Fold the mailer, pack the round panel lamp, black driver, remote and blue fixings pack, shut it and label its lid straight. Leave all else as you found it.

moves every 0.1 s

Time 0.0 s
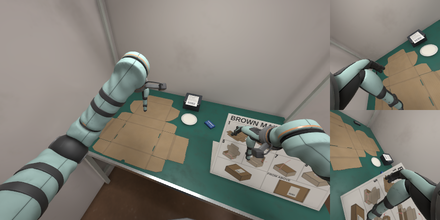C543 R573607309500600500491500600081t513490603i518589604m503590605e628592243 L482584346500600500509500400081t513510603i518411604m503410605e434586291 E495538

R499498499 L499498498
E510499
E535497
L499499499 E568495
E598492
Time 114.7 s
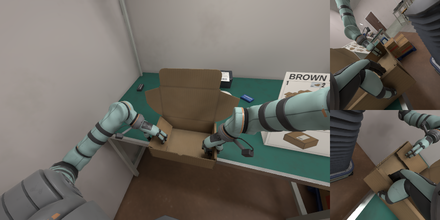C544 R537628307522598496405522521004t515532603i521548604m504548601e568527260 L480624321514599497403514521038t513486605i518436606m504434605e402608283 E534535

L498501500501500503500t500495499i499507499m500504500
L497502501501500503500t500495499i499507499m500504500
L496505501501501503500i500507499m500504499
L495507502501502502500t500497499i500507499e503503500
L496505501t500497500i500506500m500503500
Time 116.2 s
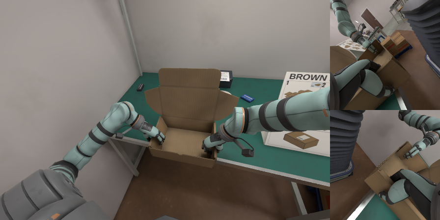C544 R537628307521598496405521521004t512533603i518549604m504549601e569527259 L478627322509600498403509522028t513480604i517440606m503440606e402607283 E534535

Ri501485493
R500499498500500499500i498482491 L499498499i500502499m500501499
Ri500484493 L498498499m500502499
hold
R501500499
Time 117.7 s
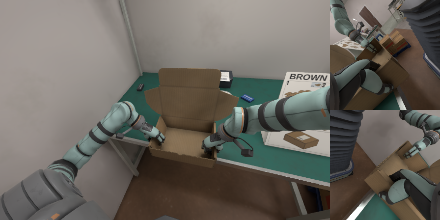C544 R537628307522597496405522521004t512533603i519549604m504549601e568527260 L477628322505600499403506522019t513473604i518441605m504441605e402607284 E534535

Ri498482491 L501498499t505463479i499525491m500516494
Lt505464478i499524490m500515494
Ri496481490 L501499498t505464477i499524490m500515494
Lt505465478i499520492m500511496
Rt504534479i497483492 Lt505468480
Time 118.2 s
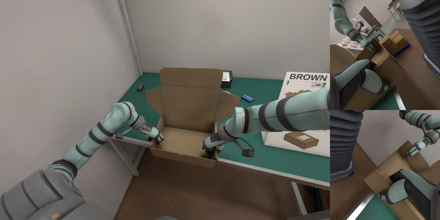C544 R538628307522597496405523522004t512532603i517548603m504548601e568527259 L477628322505600499403505522003t513466602i517451603m503450603e402607284 E534535

Ri500485493
hold
L501498499500500497500
Ri496483491 L500498499498500490500
L499498499496500483500
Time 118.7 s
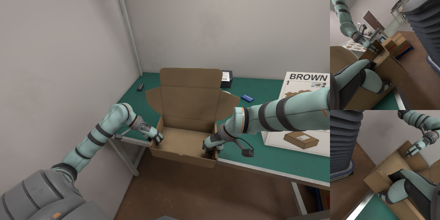C544 R538628307522597496405523522004t513532603i517548603m504548601e568527259 L477628322515599496404515522003t514466602i519451603m503450603e402608281 E534535

L498498499496500481500
Rt505534478i501487494 L499498499497500486500m501509495
L502498498500500500500e504503500
L504497498503500511500
L505496498504500516500
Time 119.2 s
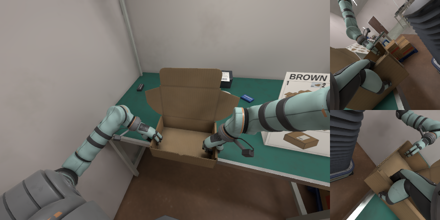C544 R538629307522597496405523521004t512532603i516548603m504548601e568527259 L477628322517598496404517522003t514466602i520451604m504450603e403611278 E534535

L505497497504500516500
L503497498502500509500
hold
L502498498
hold
R499499501 L503498500
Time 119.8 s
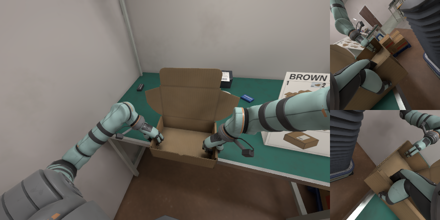C544 R538629307522597496405523521004t512532603i516548603m504548601e568527260 L477628322505600499403506522003t514466602i519451603m504450603e402606283 E534535

R501498506e502509503 L505497507500501500500
R504498513e504513503 L508497514
R507498521500501500500e504518504 L511497522500501500500
R509498526500502500500e504524505 L513497528501502500500
R509498527e504528505 L514497530501502500500i497516492m500510495
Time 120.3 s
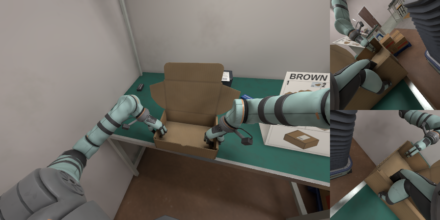C544 R542628317522597495405523522004t512532603i516548603m504548601e571534261 L481628334505600499403505524003t514466602i519451603m504450603e407605292 E534535

R509498526501502500500e502529505 L513497528
R506499520e498526505 L511498522500501500500
R504499513e497520503 L508498515
R501499506e497513502
L502498500
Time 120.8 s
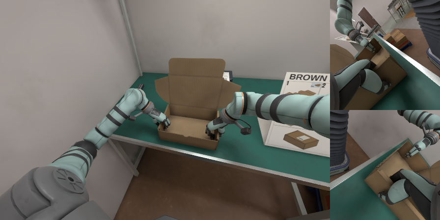C544 R545629326522597495406522524004t512532603i516548603m504548601e571545262 L485628343505600498403505526003t512466602i514451603m503450603e415604299 E534535

hold
hold
R500498497509504510500t503524488i501491496m500493496 L502497498508500500500t504478489i502512495m500507496
R501497495519506519500t500506498i500498499m500498499 L502497496515499501500t501494498i501503499m500502499
R501497494520504512500t500499500i500501500m500501500 L503497494517499499500t500501500i500499500m500499500
R500497496517501501500t501498500i499501500m500501500 L502497496516500496500i499498500m500498500e502518481
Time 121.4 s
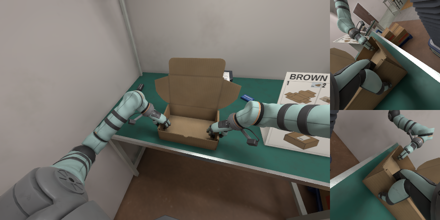C544 R545628325506599515405501532006t511530603i516549603m504549601e586544256 L485628343505599515403501525007t512470603i515451603m503450603e413607295 E534535

R499499502516500497500t501499500i500502500m500502500 L500499502516500495500t500500499i499497500m500497500
R501500507515500496500 L501501508515500496500m500499500
R504502510513500496500t500501499i500499500m500500499 L504502511513500497500i500501500m500501500
R504503509510500497500i500498500m500498500 L505502510510500497500t500498499i500502500m500502500
R503501505t500502499m500497500 L503501505506500499500i500503500
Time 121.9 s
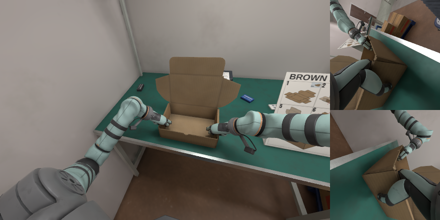C544 R546629330512591539405499532009t512528603i516549603m504550601e589545255 L487629348512591539403502526009t512471603i514450603m503449603e417615288 E534535

Rm500497500
Rt500497501i502505502m499507504 Lt500498499i500503500
Rt501501500i502502501m499506503 Lt500497499
Rt501506499i501499500m499504502 Li501503499
Rt500497501i501503501m500501501
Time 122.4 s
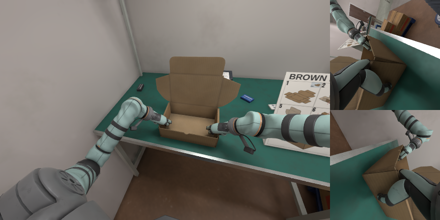C544 R546629331513591540405499532012t513528603i517551604m503554604e589545255 L487629348512591540403501526007t512470602i514451604m503449603e417615287 E534535

R500498498 Lt501497499i501503499
R500498498t500494502 Lt501496498
Rt500498500i500501500 Lt501495498
Lt501495498i500504499
Rt500501500 Lt501494498
hold
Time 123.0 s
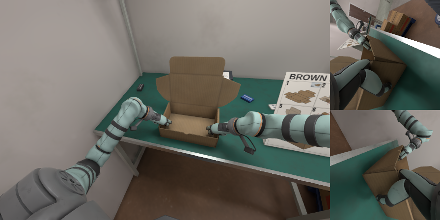C544 R546629331513591540405499532018t512524604i518554605m504555605e589545255 L487629348512591540403501526007t512469602i514451604m503449603e417615287 E534535

R501499502t500505500i500495500m500495500 L502499503t501505502i504495501m501501502
R504500509 L504500510500500499500t501506503i504495502
R504502510t500505500i500495500m500495500 L504502511m500502502
R502504505t500504500i500494500m500495500 L503504505t500499500i501500500m500498500
R501506500i500499500m499500500 L501506500t501494498i500504499m500499499e507505498
